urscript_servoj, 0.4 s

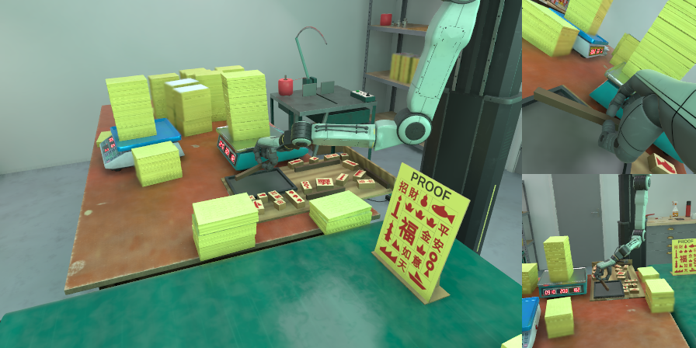R joints 42 4 87 -45 -53 65, 424 -465 846, 10 -33 -94, -1 -95 33, 0, tips 22 42 128, 25 67 131, 8 54 76, -14 52 68. Torso joints 739. Base. Camera 1111 614 1439, -48 -76 -44, -83 55 -4
servoj([0.7355, 0.0756, 1.5126, -0.7854, -0.9287, 1.1292])
rq_move(255)
set_thumb([0.022, 0.042, 0.128])
set_index([0.025, 0.067, 0.131])
set_middle([0.008, 0.054, 0.076])
set_ring([-0.014, 0.052, 0.068])
set_torso([0.739])
set_base([0.000, 0.000, 0.0000])

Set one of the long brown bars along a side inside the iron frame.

servoj([0.7648, 0.1102, 1.4506, -0.6832, -0.9315, 1.1066])
rq_move(254)
set_thumb([0.024, 0.050, 0.126])
set_index([0.027, 0.059, 0.126])
